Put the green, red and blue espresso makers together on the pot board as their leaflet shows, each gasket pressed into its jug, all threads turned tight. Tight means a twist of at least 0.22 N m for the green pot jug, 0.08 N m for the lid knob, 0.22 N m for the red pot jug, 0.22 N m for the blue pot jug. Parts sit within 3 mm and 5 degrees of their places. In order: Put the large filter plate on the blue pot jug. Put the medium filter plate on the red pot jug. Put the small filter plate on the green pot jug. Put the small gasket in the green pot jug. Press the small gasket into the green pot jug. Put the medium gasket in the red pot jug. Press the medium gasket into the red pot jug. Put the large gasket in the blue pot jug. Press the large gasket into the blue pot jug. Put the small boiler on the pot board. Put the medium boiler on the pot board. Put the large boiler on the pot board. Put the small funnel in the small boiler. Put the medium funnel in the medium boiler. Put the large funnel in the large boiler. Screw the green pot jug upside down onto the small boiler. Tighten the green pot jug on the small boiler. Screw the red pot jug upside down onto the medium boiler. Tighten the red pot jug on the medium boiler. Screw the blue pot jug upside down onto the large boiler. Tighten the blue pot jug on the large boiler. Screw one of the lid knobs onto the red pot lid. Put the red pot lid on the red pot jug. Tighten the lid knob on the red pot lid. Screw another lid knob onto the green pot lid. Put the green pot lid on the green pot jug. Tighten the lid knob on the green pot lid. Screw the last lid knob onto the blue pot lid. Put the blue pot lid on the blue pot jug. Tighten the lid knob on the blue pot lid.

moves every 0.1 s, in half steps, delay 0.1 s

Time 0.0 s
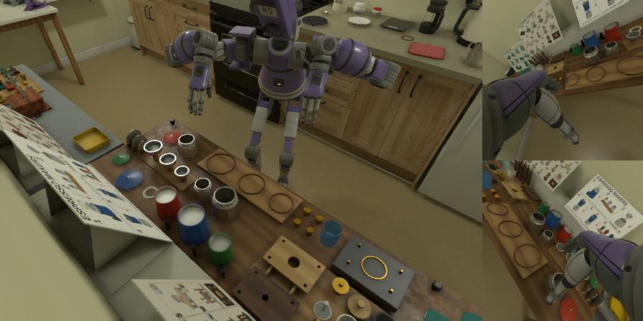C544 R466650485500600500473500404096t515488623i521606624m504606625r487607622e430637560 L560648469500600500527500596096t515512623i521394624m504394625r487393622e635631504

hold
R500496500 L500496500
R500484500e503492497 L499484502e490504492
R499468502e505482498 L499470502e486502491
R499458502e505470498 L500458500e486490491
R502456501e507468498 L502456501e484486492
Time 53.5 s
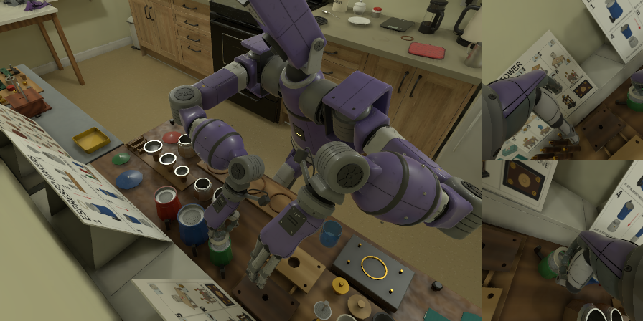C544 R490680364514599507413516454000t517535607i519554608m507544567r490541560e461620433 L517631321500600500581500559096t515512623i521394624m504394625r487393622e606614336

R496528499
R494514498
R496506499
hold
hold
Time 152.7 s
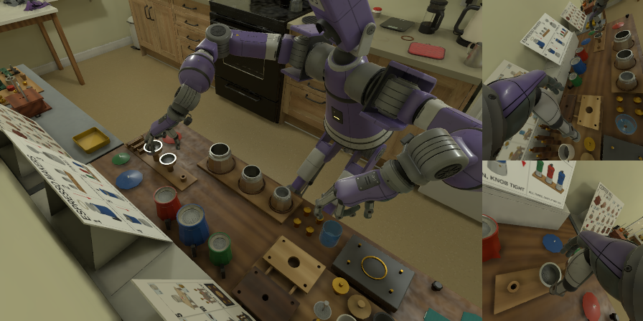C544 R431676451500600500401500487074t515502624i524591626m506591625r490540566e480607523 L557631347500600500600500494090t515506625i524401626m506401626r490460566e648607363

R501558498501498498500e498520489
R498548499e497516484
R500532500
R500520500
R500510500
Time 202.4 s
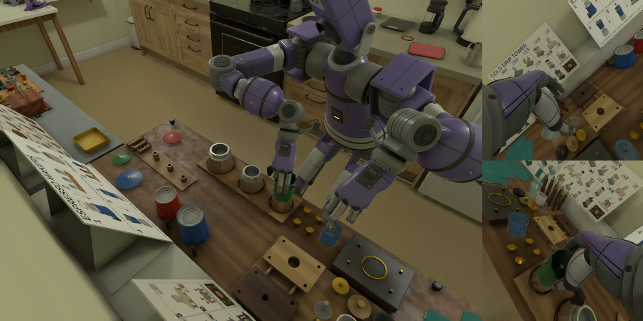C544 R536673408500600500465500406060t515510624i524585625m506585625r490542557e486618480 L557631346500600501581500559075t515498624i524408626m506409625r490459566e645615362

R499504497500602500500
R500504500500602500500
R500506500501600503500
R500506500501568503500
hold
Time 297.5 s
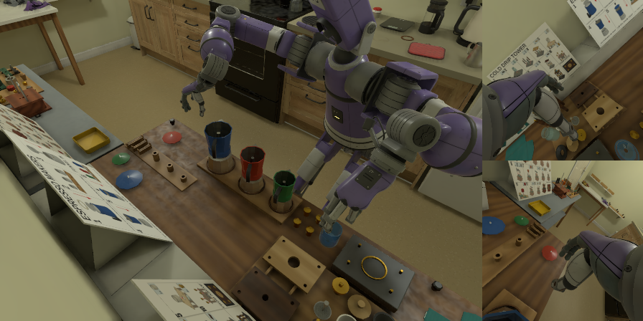C544 R455658485500600498416502554050t515515624i524580626m506580625r490540566e488597544 L557631346500600501581500559093t515507625i524399625m506399625r490460566e648607363

R439548576502482501500t501510499i500494499m500494499r500500499
R439548576502482501500t500499500i500497500m500498500r501500500
R436548577501482503500t499500500i500499500m500499500r501500500
R436548577501482503500t501514497i499491499m500492498r500500499
R439546576501482503500t500502500i500499500m500499500r499500500
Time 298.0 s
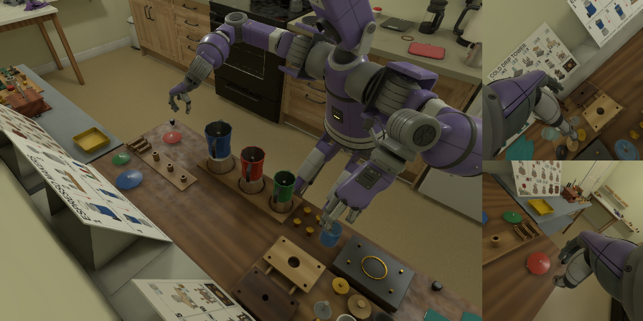C544 R438671506500600499408501539037t515521624i524573625m506573625r491540566e497608561 L557631346500600501581500559093t515507625i524399625m506399625r490460566e648607363

R439548576502482501500t501510498i500494499m500495499r499500499
R440550574500482500500t499493501i501504500m500503501r500500501
R448544562499484502500m500502501
R459534549501488503500
R475522529t500497501
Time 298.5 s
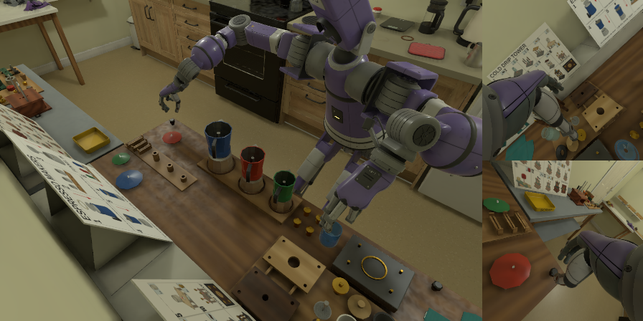C544 R423684525501600501403500523032t515524624i524571625m506571625r490540566e502613567 L557631346500600500581500559093t515507625i524399625m506399625r490460566e648607363

R490508511499498502500
hold
hold
hold
R499504497
R499528497
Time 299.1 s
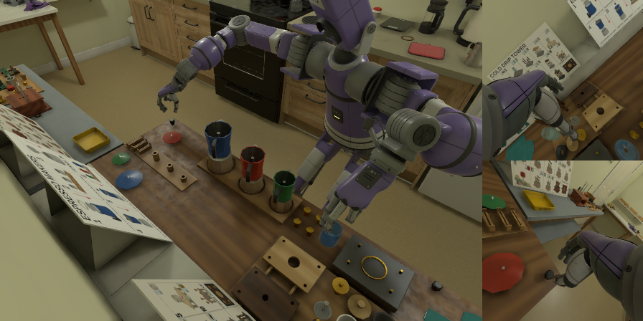C544 R420686528500600501402500521034t515522625i524572625m506571625r490540566e502613567 L557631346500600500581500559093t515507625i524399625m506399625r490460566e648607363

R499552497499500497500
R499558497
R499550497
R500532500
R502518501
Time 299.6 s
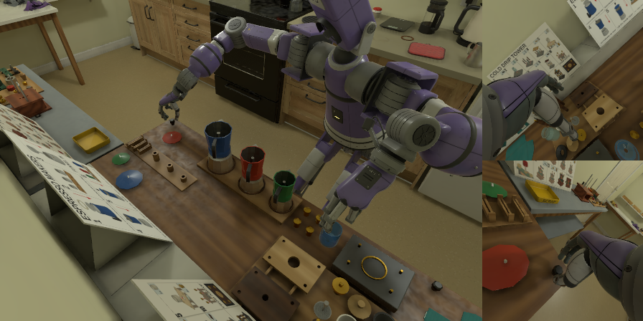C544 R420697527501600500402501521034t515522625i524572625m506571625r490540566e498614562 L557631346500600500581500559093t515507625i524399625m506399625r490460566e648607363

R500508500
hold
hold
R500500500t500504500i500499501m500497500
Rt500506500i500496501m500495500
Rm500495500
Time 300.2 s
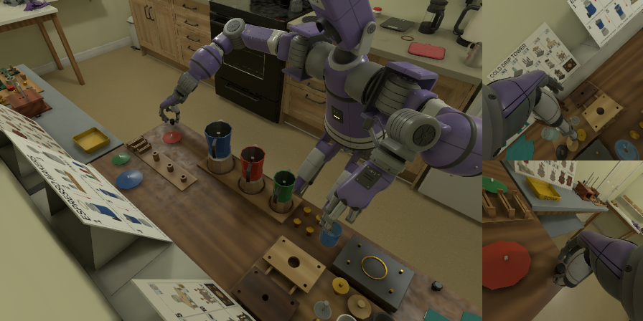C544 R420700527501600500402501521034t515523625i524572625m506571625r490540566e497615562 L557631346500600500581500559093t515507625i524399625m506399625r490460566e648607363

Rt500505500i500494500m500495500
Rt500505500i500493500m500495500
Ri500493500m500495500
Rt500499500i499493500m500499500
Ri499493499
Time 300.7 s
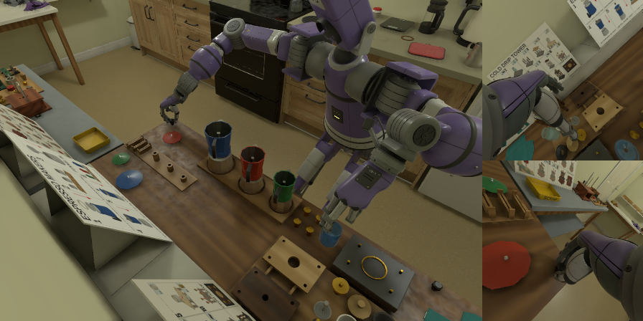C544 R420700527501600500402501521019t515529625i524563626m506564626r490540566e497615562 L557631346500600500581500559093t515507625i524399625m506399625r490460566e648607363

hold
Rt501511497m500495498r500500499
Rt502519495i499496498m500492497r500500497
Rt501514497i500498499m500495498
R500496500t501513497i499495498m500494498r500500497
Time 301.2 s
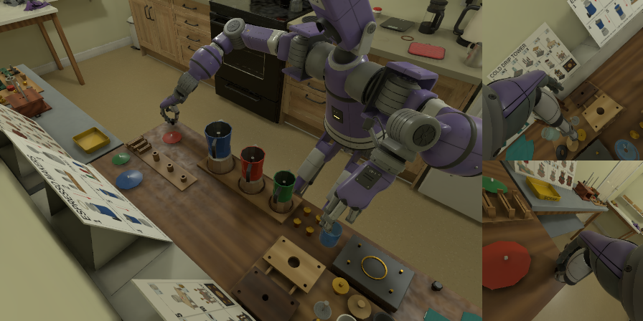C544 R420700527501600500402501521017t515529624i524559626m506562625r490540566e497615562 L557631346500600500581500559093t515507625i524399625m506399625r490460566e648607363

R501478498t501514496i499493497m499492497r500500497
R500456494499494502500t501515496
R502438475500472500500i499493498r500500497
R503426455500450500500t501516495r500500497
R505426438500432500500m500491497
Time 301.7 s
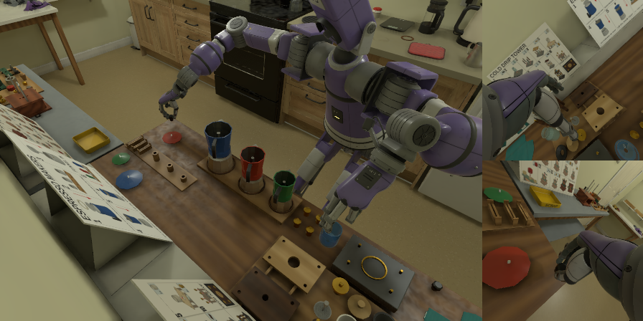C544 R420691525500600500401500512015t515531624i524559625m506563625r490540561e500614565 L557631346500600500581500559093t515507625i524399625m506399625r490460566e648607363

R505442432500420500500t501518494i498491497m500490496r500501497
R506486430500418500500t501520493m500489495
R504524429498422499500i498490496
R502538441498434499500r500501499
R503534456499450502500
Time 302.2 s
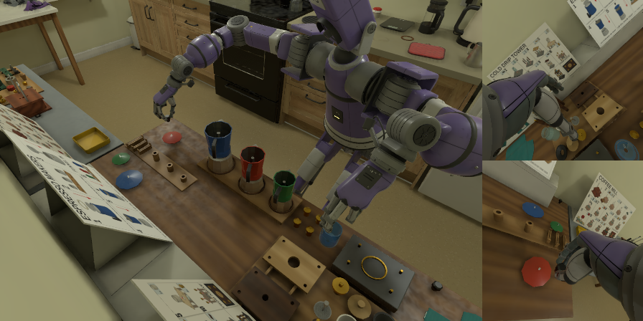C544 R422682507500600500417500444015t515531624i524559625m506563625r490541557e499613563 L557631346500600500581500559093t515507625i524399625m506399625r490460566e648607363

R503522473499470502500
R501510492
R500502500
hold
hold
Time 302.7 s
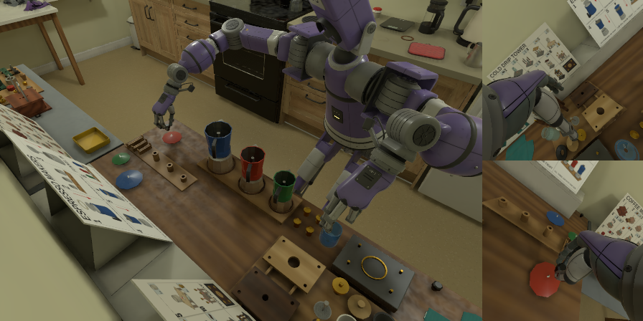C544 R422687501499600500433500426015t515531624i524558625m506562625r490542556e495614558 L557631346500600500581500559093t515507624i524399625m506399625r490460566e648607363

R510518501
R520534503
R516532503
R506522502
R500514500
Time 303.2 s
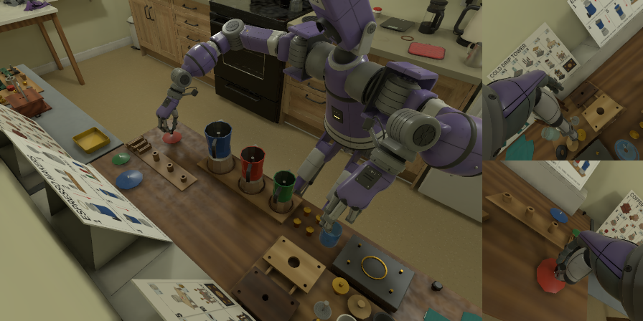C544 R425693501499600500433500426015t515531624i524558625m506562625r490542556e496615559 L557631346500600500581500559093t515507625i524399625m506399625r490460566e648607363

R500510500
R500508500502500501500
Ri498492497r500501500
hold
hold
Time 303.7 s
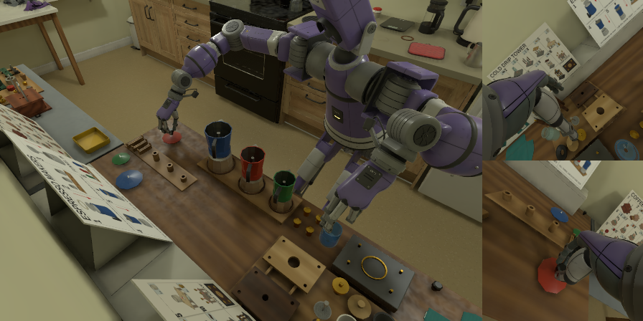C544 R425694501499600500433499426015t515530624i524558625m506562625r490543556e495615559 L557631346500600500581500559093t515507625i524399625m506399625r490460566e648607363

hold
hold
R499506502
R499504502
hold
R501502503
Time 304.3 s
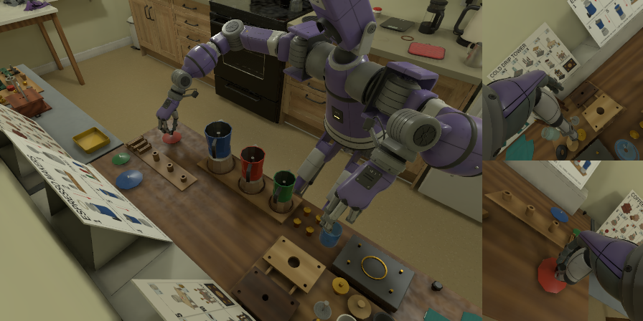C544 R425694501499600500433499426015t515530624i524558625m506562625r490543556e495615559 L557631346500600500581500559093t515507625i524399625m506399625r490460566e648607363

R503500503
hold
R501498498
R501500496
R501502496
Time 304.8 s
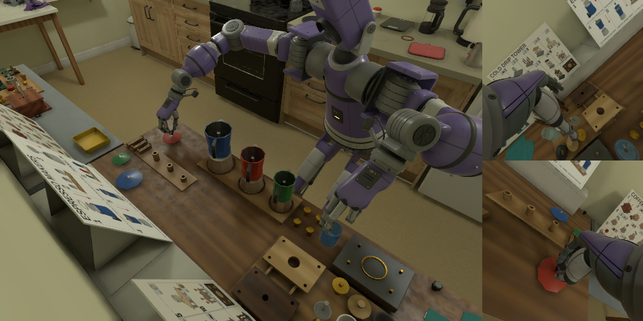C544 R425694501499600500433500426015t515530624i524558625m506562625r490543556e495615559 L557631346500600500581500559093t515507625i524399625m506399625r490460566e648607363

R501504498
R500506500
R499508502
hold
R500504500
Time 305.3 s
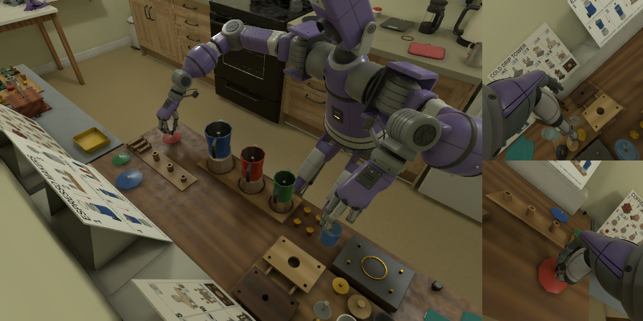C544 R425694501499600500433499426015t515530624i524558625m506562625r490543556e495615559 L557631346500600500581500559093t515507625i524399625m506399625r490460566e648607363

R498502499
R497502501
R497502501
R496500501
hold
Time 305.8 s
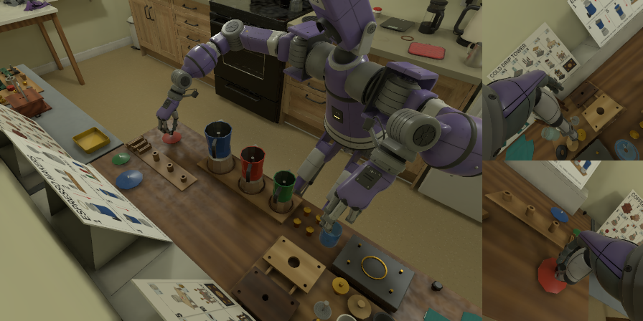C544 R425694501499600500433500426015t515530624i524558625m506562625r490543556e495615559 L557631346500600500581500559093t515507624i524399625m506399625r490460566e648607363

R498500499
R499498502
R499500502
R499502502
R500504500
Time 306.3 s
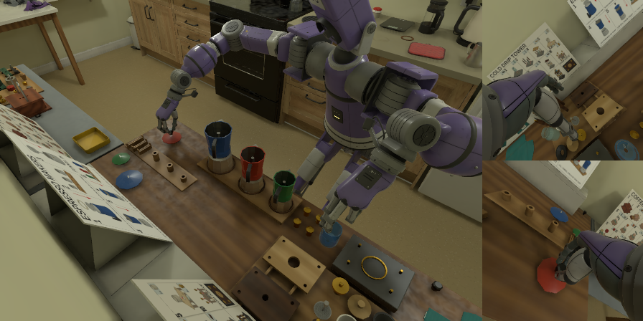C544 R424694501499600500433500426015t515531624i524558625m506562625r490543556e495615559 L557631346500600500581500559093t515507625i524399625m506399625r490460566e648607363

R500506500
R500506500
R500506500
R500506500
R500506500
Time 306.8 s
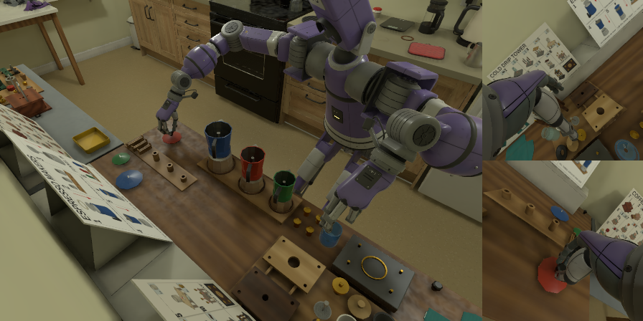C544 R424695501499600500433500426015t515531624i524558625m506562625r490543556e495616558 L557631346500600500581500559093t515507625i524399625m506399625r490460566e648607363

R500508500
R500508500498498499500i498493498m499489495
hold
R500508500500500500500
hold
R501506503
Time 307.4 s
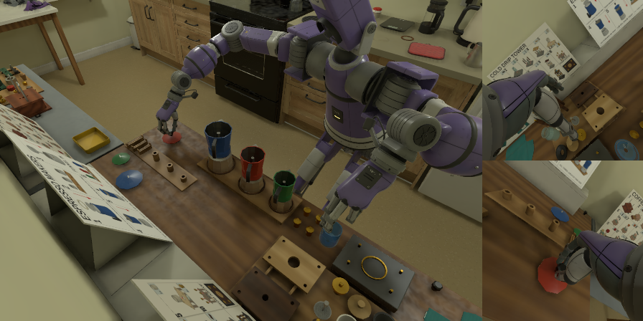C544 R424695501499600499433499426015t515530624i523559625m506562625r490543556e495616558 L557631346500600500581500559093t515507625i524399625m506399625r490460566e648607363

hold
R498502499
hold
hold
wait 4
R500504500500516500500
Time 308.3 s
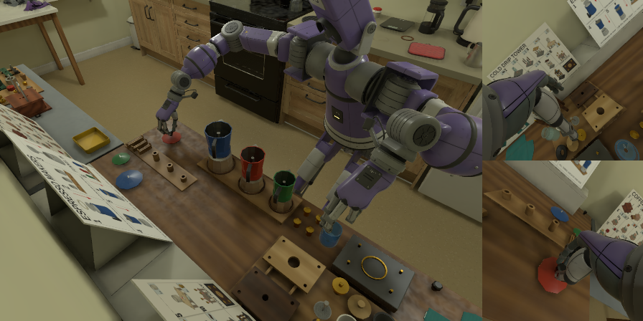C544 R424695501499600500433499426015t515531624i523559625m505562625r490543556e495616558 L557631346500600500581500559093t515507625i524399625m506399625r490460566e648607363

R504508501509538505500
R502506507518556509500
R499504504508586503500
R495502496487616500500
R496502494485618501500
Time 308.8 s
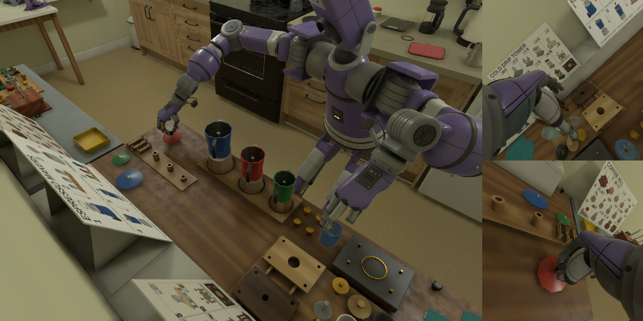C544 R424695501499600505404501471015t515531624i523559625m505562625r490543556e494615558 L557631346500600500581500559093t515507624i524399625m506399625r490460566e648607363

R495504496495602502500
R496504499499594502500
R496502499500592500500
R497502501502592501500
R500504500502574501500
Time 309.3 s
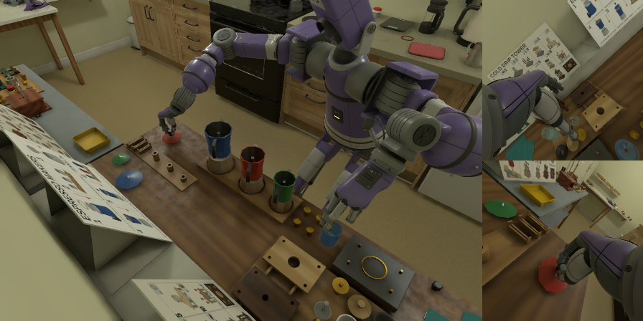C544 R423695500500600500420500560015t515531624i523559625m505562625r490543556e486618544 L557631346500600500581500559093t515507625i524399625m506399625r490460566e648607363

R500504500502540501500
hold
R502502501501502498500
hold
hold
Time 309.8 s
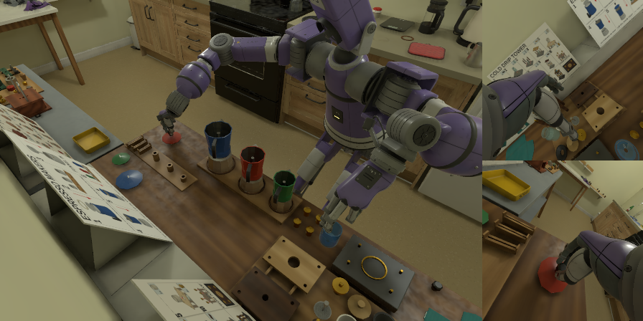C544 R423695501500600501438499579015t515531624i523559625m505562625r490543556e483620535 L557631346500600500581500559093t515507625i524399625m506399625r490460566e648607363

R500480500
R503456497500494500500
R514440490500478500500t500520493i499491497
R526432480500458500500
R538428471500436500500
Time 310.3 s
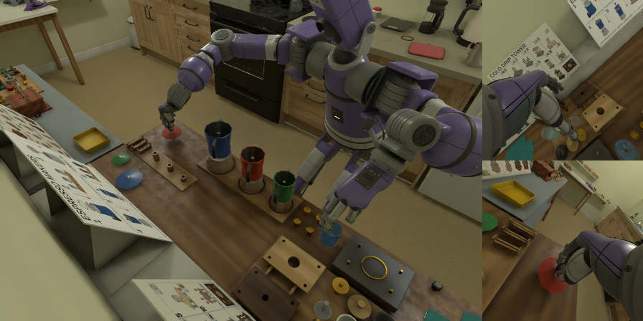C544 R425687499500600501432499574015t515531624i523559626m505562625r490543556e484617539 L557631346500600500581500559093t515507625i524399625m506399625r490460566e648607363

R546430466501422498500
R551432463501416498500
R552434461499414497500
R552438461499414497500
R552442461499414497500
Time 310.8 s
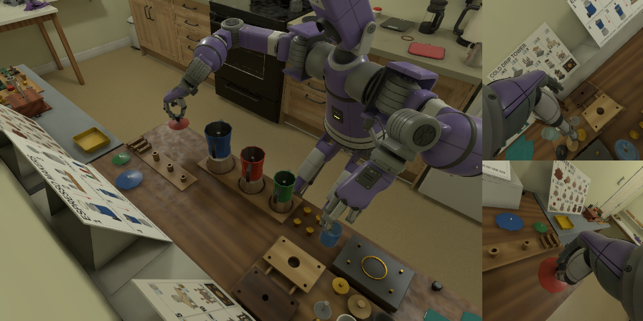C544 R439666489499600501400499504015t514531624i524559625m505563625r490543556e493612556 L557631346500600501581500559093t515507625i524399625m506399625r490460566e648607363

R552442461499414497500
R549444462499416497500
R550442461499414497500
R550444461499416497500e503486503
R550448461499414497500e494482494 Le502496501
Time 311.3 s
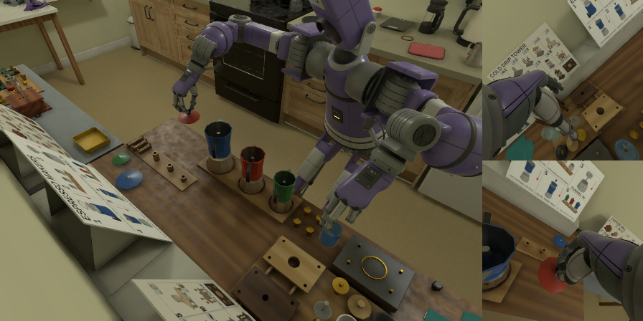C544 R452652480499600502423500436015t514531624i524559625m505563625r490543556e500610564 L557631346500600500581500559093t515507625i524399625m506399625r490460566e648607363

R548454460499414497500
R548468460499416497500
R550476461499414497500
R550486461499416496500e467486454 Le500502500
R551492459499414496500e463488444
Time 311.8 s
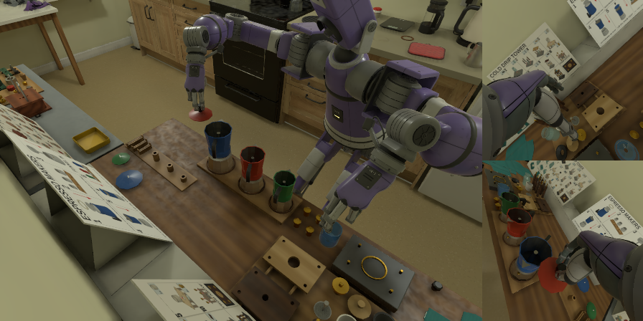C544 R465641469498600501494501400015t514531624i524559625m505563625r490543556e495607559 L557631346500600500581500559093t515507625i524399625m506399625r490460566e648607363

R550496461501416498500e461492437
R550498461501416498500e462492429
R550498461501416498500e463490419
R550500461501416498500e467492414
R552502461501414498500e471494409
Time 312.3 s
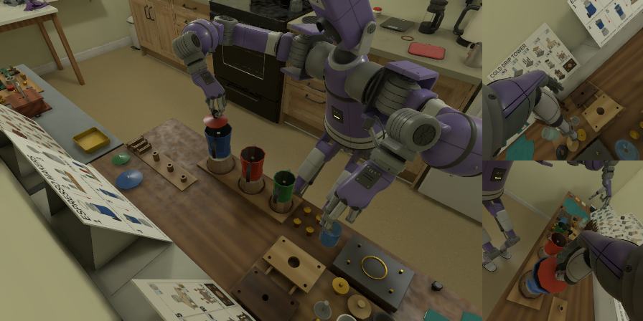C544 R481640458499600501574501433015t514531624i524559625m505563625r490543556e486604541 L557631346500600500581500559093t515507625i524399625m506399625r490460566e648607363

R552502461501416498500e477496405
R550502461500416500500e482498400
R552502461500416500500e489496399
R551502463500418500500e497498401
R552502461500414500500e505496398
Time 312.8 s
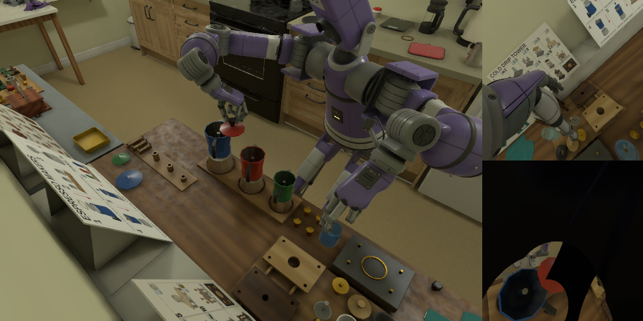C544 R495641447500600500600500507015t514531624i524559625m505563625r490543556e480603515 L557631346500600500581500559093t515507625i524399625m506399625r490460566e648608363

R550506461500416500500e512492400
R552506461500416500500t502520494m500488495e522466402
R552508461500414500500e535442408 Le500502500
R549506462500418500500e543434414
R540506470500434500500e543442433
